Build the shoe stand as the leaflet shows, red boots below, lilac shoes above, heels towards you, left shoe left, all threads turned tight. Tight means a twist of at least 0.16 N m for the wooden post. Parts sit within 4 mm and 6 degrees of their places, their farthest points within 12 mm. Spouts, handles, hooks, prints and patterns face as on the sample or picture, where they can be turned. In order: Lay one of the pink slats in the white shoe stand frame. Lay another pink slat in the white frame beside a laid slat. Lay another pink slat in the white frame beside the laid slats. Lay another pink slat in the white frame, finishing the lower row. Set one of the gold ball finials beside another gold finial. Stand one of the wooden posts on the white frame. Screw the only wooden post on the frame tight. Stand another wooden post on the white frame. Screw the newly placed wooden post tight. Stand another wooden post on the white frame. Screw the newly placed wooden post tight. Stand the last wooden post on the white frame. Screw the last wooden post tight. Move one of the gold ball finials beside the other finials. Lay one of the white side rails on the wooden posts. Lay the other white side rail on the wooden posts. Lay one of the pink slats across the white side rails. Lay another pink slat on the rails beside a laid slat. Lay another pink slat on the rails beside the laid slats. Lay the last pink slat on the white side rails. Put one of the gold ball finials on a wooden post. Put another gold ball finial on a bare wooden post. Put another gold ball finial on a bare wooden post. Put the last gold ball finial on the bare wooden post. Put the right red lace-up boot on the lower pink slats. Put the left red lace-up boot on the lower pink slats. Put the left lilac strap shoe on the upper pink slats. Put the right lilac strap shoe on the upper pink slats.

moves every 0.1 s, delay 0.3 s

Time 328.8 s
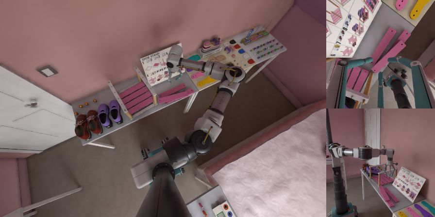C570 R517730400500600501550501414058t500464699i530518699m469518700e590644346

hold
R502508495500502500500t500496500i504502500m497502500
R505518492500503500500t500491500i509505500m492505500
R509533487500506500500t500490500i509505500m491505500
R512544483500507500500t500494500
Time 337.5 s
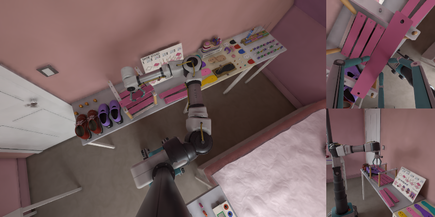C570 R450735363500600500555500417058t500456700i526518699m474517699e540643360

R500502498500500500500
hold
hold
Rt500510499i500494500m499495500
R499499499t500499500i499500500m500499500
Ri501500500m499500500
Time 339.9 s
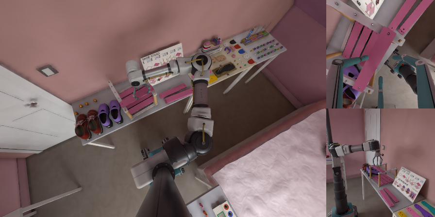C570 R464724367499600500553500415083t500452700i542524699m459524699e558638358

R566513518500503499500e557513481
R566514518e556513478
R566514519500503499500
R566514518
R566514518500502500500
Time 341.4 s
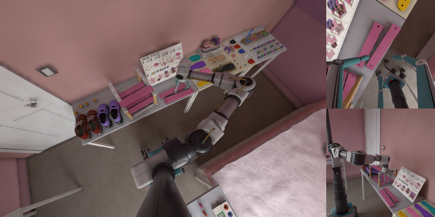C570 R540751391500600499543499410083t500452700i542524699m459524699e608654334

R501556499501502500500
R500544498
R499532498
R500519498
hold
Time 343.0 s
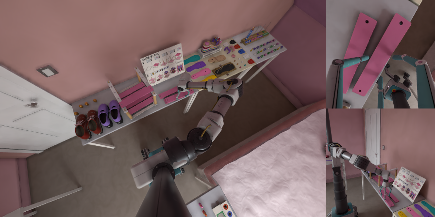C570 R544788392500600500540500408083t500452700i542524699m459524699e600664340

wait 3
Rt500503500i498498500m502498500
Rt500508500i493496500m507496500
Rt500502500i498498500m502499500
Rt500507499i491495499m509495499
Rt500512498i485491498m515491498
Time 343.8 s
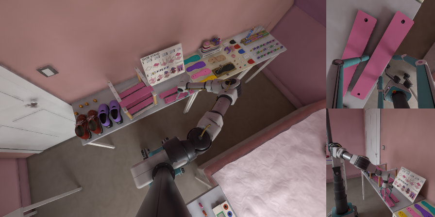C570 R544790392500600500540500408080t500454700i541523699m460523699e600665340

Rt500519497i478487496m522487496
Ri485488497m516488497
Rt500524496i489486497m511486497
Rt500519497i496487498m504487498
Rt500516498i501488499m499488499
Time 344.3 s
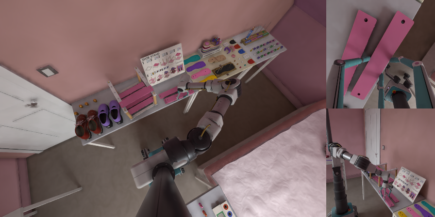C570 R544790392500600500540500408057t500458699i525520698m475519698e600665340

Rt500513498i504490500m496490500
Rt500512499i505492500m495492500
Rm496492500
R500495499t500515498i502490499m498490499
R500488499t500518497i501488499m499487499
R499477499t500520496i499486498m500486498
R499465498500499500500t500520497m500486498
R499452498
R500441499500498500500
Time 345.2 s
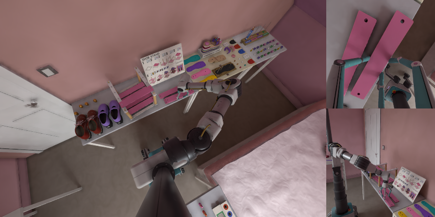C570 R544789392500600500540500408058t500456699i526518698m474518698e600664340

R500433498500498500500t500521497i500486499
R500429498500498500500m501486498e517481486
R498428498500498500500i499486498e514483487
R495428497500497500500e511485490
R489430496e504485494
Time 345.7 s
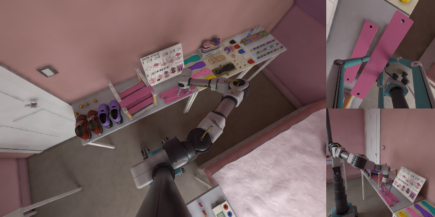C570 R544768392500600500541500409058t500456699i526517698m474517698e608657334

R480433495500497500500t500520497i500487499m500487499
R467441494499497500500
R454450492499497500500
R443463491499497499500
R436476489500497499500e464484529
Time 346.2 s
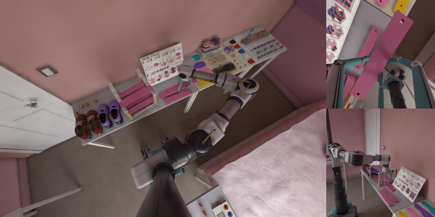C570 R541741391500600501544501410058t500456699i526517698m474517698e610652331

R433486489t500519497i501489499m499489499e459484530
R431493488500498500500t500518497
R431497488500498501500
R430498488500498501500
R430499488500498501500
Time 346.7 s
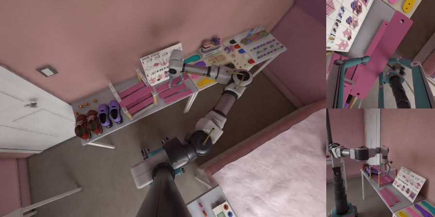C570 R517727387501600501548500412058t500456699i526517699m474517699e594643344

R429499488500498501500e445493523
R429498488500498501500
R430499488500498500500
R430499488500497500500
R430499488e438500512
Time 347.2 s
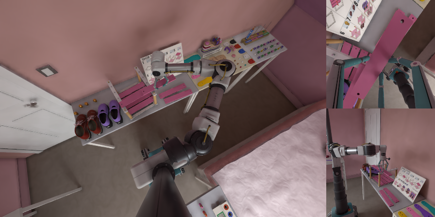C570 R491726384500600500550500414058t500456699i526517699m474517699e577641353

R430498488501498501500e440499508
R431499488501498501500e439501505
R436500489e442503502
R444501490500498501500e448505500
R458505492e461506499
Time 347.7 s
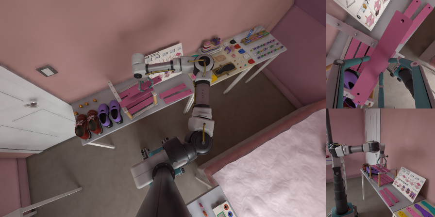C570 R460727379500600500553500415058t500456699i526517699m474517699e546640359

R475511495e479507499
R489513497e490507500
R497511498e496508501
R499506499
hold
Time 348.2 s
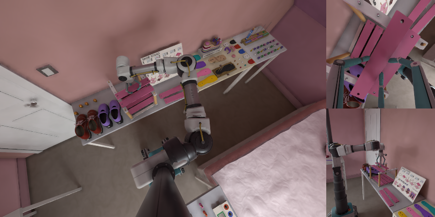C570 R442729376500600500555500417058t500456699i526517699m474517699e531642359

R500501498
R500500498
hold
hold
R499501499501500499500
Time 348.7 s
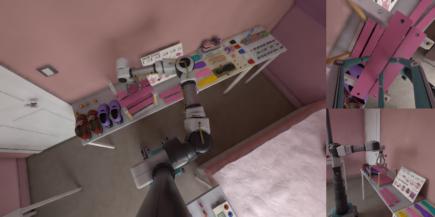C570 R442732376499600500555500417058t500456699i526517699m474517699e531643359

R499504499
R499506499
R499507499
R500506499
R500506499
R499505499
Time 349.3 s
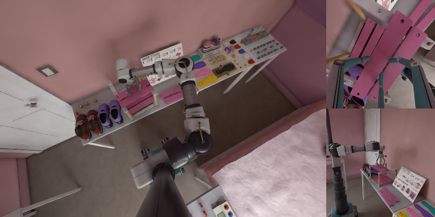C570 R442734376500600500555500417058t500456699i526517699m474517699e530644359

R499505499
R499504498
hold
hold
R499499499t500514498i499494499m500494499
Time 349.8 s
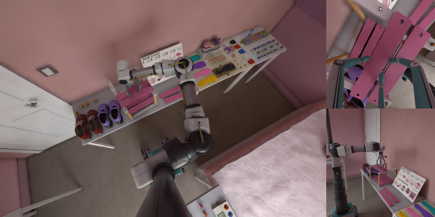C570 R441737377500600500555500417058t500456699i526517699m474517699e530645360

R499499500t500505500i500497500m500497500
Rt500499500i501500500m499500500
Rt500498500i502500500
Rt500498500i503500500m498500500
Rt500498500i503501500m497501500
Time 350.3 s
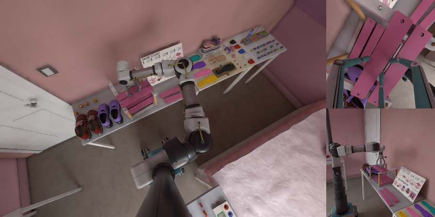C570 R441737377500600501555500417058t500456699i526518699m474518698e530645360

Rt500495500i508503500m491503500
Rt500495500i515506501m484506501
Rt500498500i517507501m482507501
Rt500502500i515507501m485506501
Rt500504500i510505500m490505500
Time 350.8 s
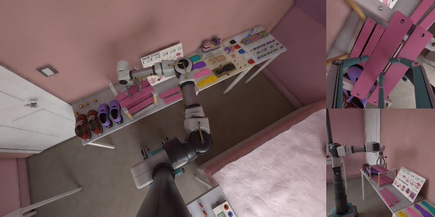C570 R441737377500600501555500417073t500449700i533520699m467520699e530646360

R500494497t500503500i509506500m492506500
R500485497i507506500
R501476497i505506500m496506500
R502469497i501505500m499505500e503483498
R510468502i497501500m503501500e510483499
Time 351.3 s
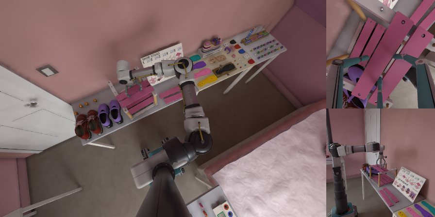C570 R441736377500600501555501417089t500452700i547524700m453524699e530645359

R523471507500501499500i494497500m506497500
R539478513i494496500m506496500
R554488517500502500500
R562496520i498498500m502498500e557499499
R565503521500502500500
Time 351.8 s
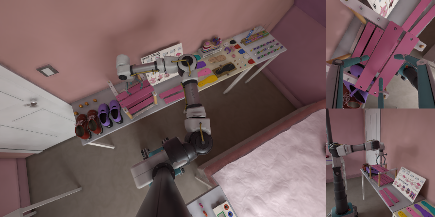C570 R448725379501600501555500416087t500452700i544526700m457526699e537639359

R566507520
R565509520
R566510520500501499500e553509490
R566510520500502499500e550507488
R565510520e549509486
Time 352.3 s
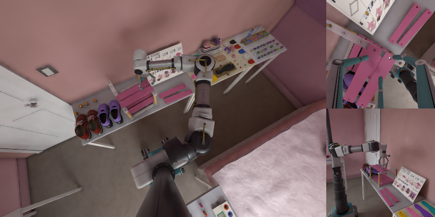C570 R473726388500600501553501415083t500452700i542524700m458524699e560640358

R565510521500502500500e546510485
R565513520e543510484
R564516520500502500500
R561522519
R557531518500502499500
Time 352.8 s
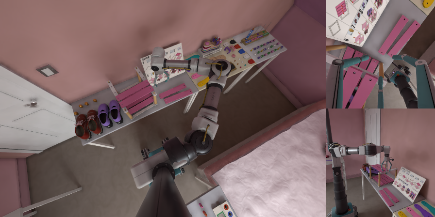C570 R500730397500600500551500414083t500452700i542524700m458524699e579643352

R549542515500502499500
R540551513
R529559508500502500500e505520498
R518564505
R510567502501502500500
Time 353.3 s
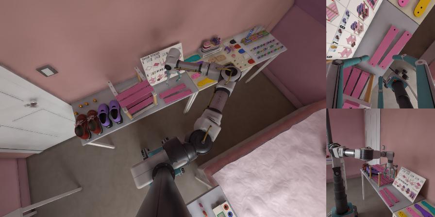C570 R522744405500600500549500413083t500452700i542524700m458524699e590650347

R504568499
R501564498501502500500
R500555498e485522507
R500543499
R500531499
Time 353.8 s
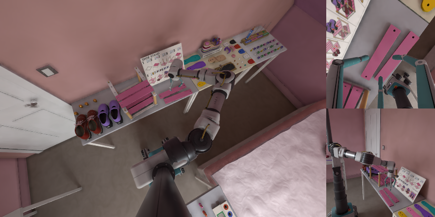C570 R527772406501600500547499412083t500452700i542524700m458524699e587660349

R499518499
R500509498
hold
hold
hold
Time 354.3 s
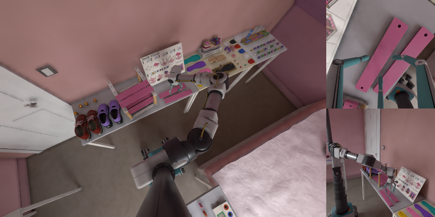C570 R527785406500600500546500411083t500452700i542524700m458524699e583665350

R499503497
R499508496
R499511496
R499511497
R499510497
R499509498
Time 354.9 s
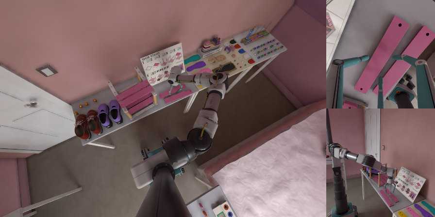C570 R527786406500600500546500411083t500452700i542524700m458524699e583666350

hold
hold
hold
hold
Rt500503500i498499500m502499500
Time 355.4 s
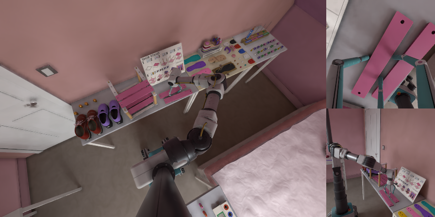C570 R527791405500600500546500411083t500452700i542524700m458524699e582668351

Rt500508500i493496500m507496500
Rt500502500i498499500m502499500
Rt500507499i491495499m509495499
Rt500512498i485491497m515491497
Rt500519496i478487495m522487495
Ri484488497m515488497
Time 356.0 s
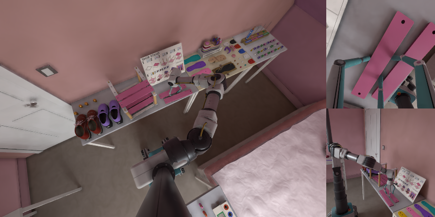C570 R527791405500600500546500411074t500457700i538522700m462522699e582668351

Rt500523496i489486497m511486497
Rt500520497i495486498m506485498
Rt500518498i498486499m503485499
Rt500517498i501487499m500486499
Rt500516498i502488499m498487499
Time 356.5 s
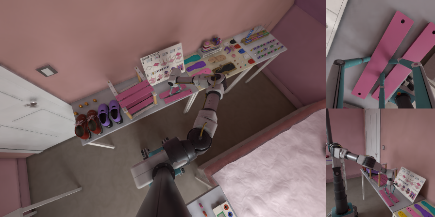C570 R527791405500600500546500411057t500459699i524520698m475520698e582668350

Rt500516498i503490500m497489500
R500495499t500516498
R500487499t500517497i502489499m499488499
R500475499
R500461498500499500500
R499448498t500517498m499489499e514476495
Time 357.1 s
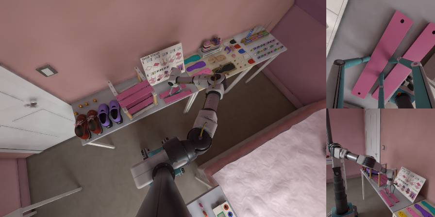C570 R527791405500600500546500411058t500457699i526518699m474518699e582667350

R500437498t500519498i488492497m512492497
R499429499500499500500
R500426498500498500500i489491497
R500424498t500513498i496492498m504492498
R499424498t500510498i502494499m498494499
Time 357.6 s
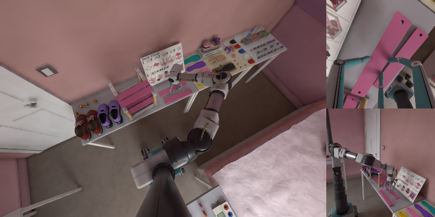C570 R527773405500600500546500411057t500459699i526519698m474519699e589659348

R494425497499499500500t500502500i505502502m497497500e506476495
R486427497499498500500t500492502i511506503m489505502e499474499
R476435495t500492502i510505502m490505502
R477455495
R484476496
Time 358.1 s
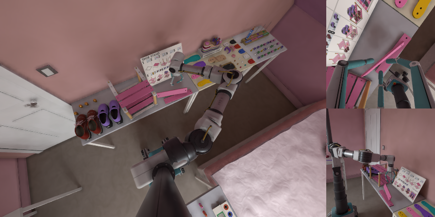C570 R526746405499600501548501412042t500470698i523513697m478513697e593651345

hold
hold
hold
R500508498500501500500t500496500i504502500m496502500
R501520497t500491500i509505500m491505500
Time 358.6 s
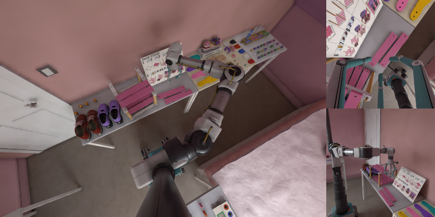C570 R520729404500600500549500413061t500462700i532518699m468518699e591645346

R503537496500503500500t500491500i509505500m491505500
R504549496500503500500t500494500
R505558496500504500500e499520502
R505562496501504500500e498520502
R505564496501505500500e494521504
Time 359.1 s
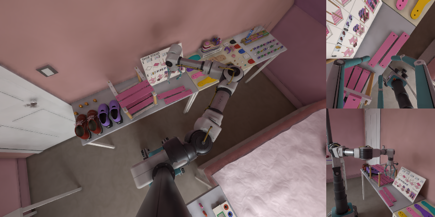C570 R520737404500600499548500412080t500453700i541523699m460523699e591648347

R505565495501505500500
R505564495501505500500
R505563495501504500500
R505555495500503500500
R503546496
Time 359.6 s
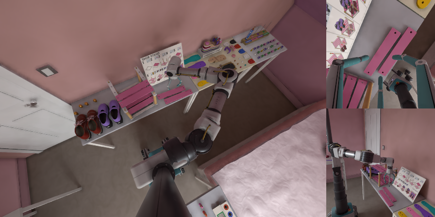C570 R522763403500600500542500409083t500452700i542524699m459524699e588657348

R501533498e490513504
R501522498501501500500
R500511499
hold
hold
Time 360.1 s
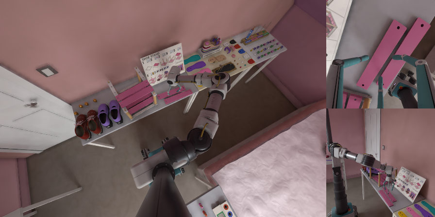C570 R524784402500600499539499408083t500452700i542524699m459524699e584665350

hold
R498503496
R498508494
R498511494
R499511496
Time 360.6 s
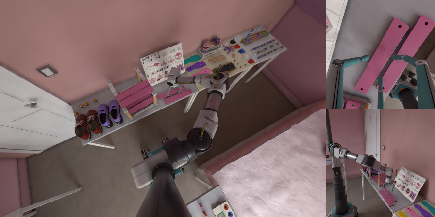C570 R524786402500600500538500408083t500452700i542524699m459524699e584665350

R499511498
R499509499
R499506499
hold
hold
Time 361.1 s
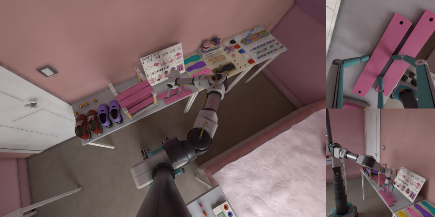C570 R524791401500600500538500408083t500452700i542523699m459524699e583668350

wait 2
Rt500506500i495498500m505497500
Rt500510500i491495500m509495500
Rt500505500i493497500m507497500
Rt500509498i488493498m512493498
Rt500515497i483488496m518488496
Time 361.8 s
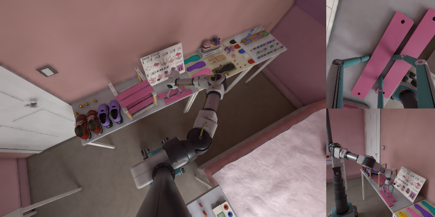C570 R523792401500600500538500408077t500456700i539522699m461522699e582668350

Rt500517496
Rt500523496i486486497m513486497
Rt500522496i491486497m508485497
Rt500520497i492484498m507484498
Rt500519497i495484498m505484498
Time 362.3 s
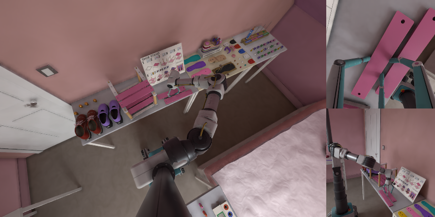C570 R524792401500600500538500408059t500458699i527520698m474520698e582668350

Rt500518497i497485498m503485498
Ri499486498m502486498
R500497498t500518498i500487499m501486499
R500491498t500520497i498485498m503485498
R500482499t500522496i496484497m504484497
R500468499m503484497
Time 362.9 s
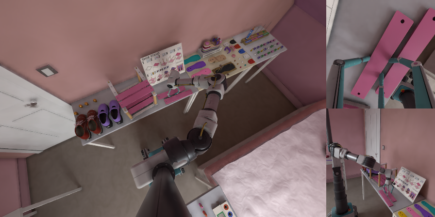C570 R523792401500600500538500408059t500457699i527518698m473518698e582668350

R500456499500499500500i497484497
R500443499500498500500i497484498e516477494
R500435498e518473492
R499429498500498500500e518472491
R499426498500497500500e515474492
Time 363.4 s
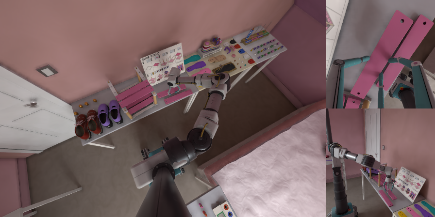C570 R524779401500600500539500408059t500456699i527517698m473517698e587663349

R499425498e514476492
R498426498499497500500e510478493
R492427497499497500500e506478495
R484430497499497500500e496478501
R470436495500497500500e486478507
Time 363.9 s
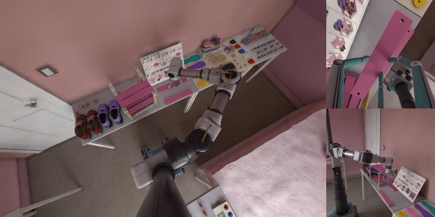C570 R523750401499600501542501409059t500456699i527517698m473517698e593652345

R457446494500497499500e475480513
R444459492500496499500e464481518
R435474491
R430487491500497500500
R428495491500497500500
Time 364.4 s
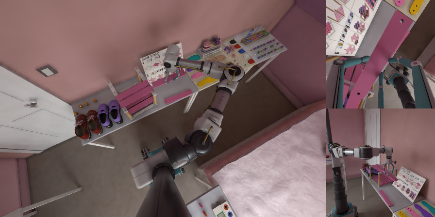C570 R513727399499600500546501411059t500456699i527517698m473517698e590645346

R428500491e444497519
R427502490500497501500e443497516
R427502490e442498513
R427503490501497501500e438501511
R428502490e437503508
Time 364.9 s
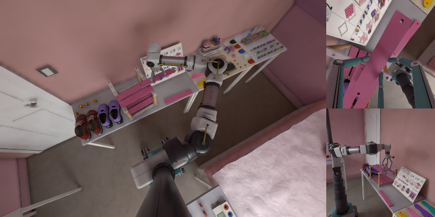C570 R482723396500600500550500413059t500456699i527517698m473517698e565640356

R428503490500497500500e435504504
R428502490
R429502490500497501500
R435504491
R445505492501498501500
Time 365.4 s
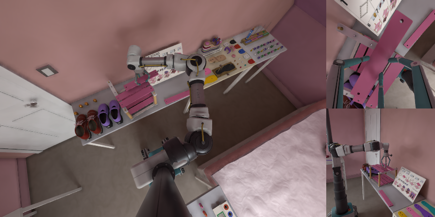C570 R453725393500600499553499415059t500456699i527517698m473517698e538640359

R462510494e463509494
R479513496
R491513498
R498509499
R499506499
